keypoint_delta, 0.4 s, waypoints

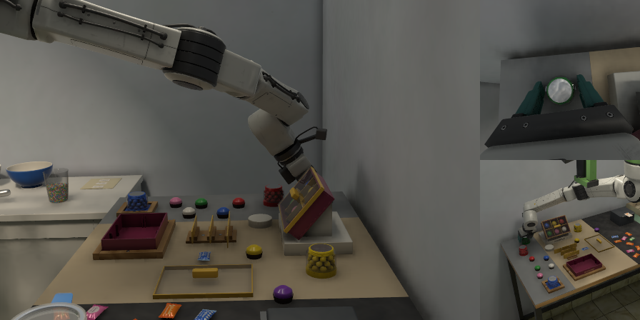R 184 373 1204, 57 82 4, 8 -1 -100, 65. Base. Camera 403, -1 22 97, 100 3 0

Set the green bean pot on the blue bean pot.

R500500500502500477498500523
